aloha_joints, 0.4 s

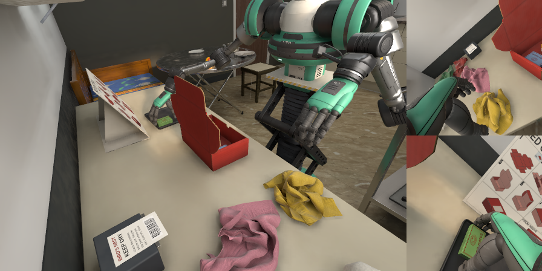R joints 24 46 -24 94 34 -60 24, 552 -323 827, 0 -1 -100, 100 -3 0, 92, tips 15 -6 124, 21 100 125, 4 101 125, -13 100 122, -28 99 105. L joints 1 33 21 137 41 -99 10, 392 320 993, 0 -1 -100, -100 5 0, 78, tips 15 0 124, 21 -93 125, 4 -93 125, -13 -94 121, -27 -95 107. Torso joints 288. Base. Camera 857 562 1298, -42 -73 -54, -84 54 -8
[0.026, 0.570, 0.365, 2.399, 0.709, -1.726, 0.166, 0.81, 0.015, 0.000, 0.124, 0.021, -0.093, 0.125, 0.004, -0.093, 0.125, -0.013, -0.094, 0.121, -0.027, -0.095, 0.107, 0.420, 0.797, -0.416, 1.637, 0.598, -1.045, 0.421, 0.96, 0.015, -0.006, 0.124, 0.021, 0.100, 0.125, 0.004, 0.101, 0.125, -0.013, 0.100, 0.122, -0.028, 0.099, 0.105, 0.288, 0.000, 0.000, 0.000]

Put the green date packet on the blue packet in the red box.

[0.028, 0.571, 0.361, 2.398, 0.707, -1.727, 0.168, 0.81, 0.015, -0.001, 0.124, 0.021, -0.094, 0.125, 0.004, -0.094, 0.125, -0.012, -0.094, 0.121, -0.027, -0.095, 0.107, 0.399, 0.801, -0.415, 1.642, 0.595, -1.034, 0.427, 0.94, 0.015, -0.006, 0.125, 0.021, 0.100, 0.125, 0.005, 0.100, 0.125, -0.013, 0.100, 0.122, -0.027, 0.099, 0.105, 0.287, 0.000, 0.000, 0.000]
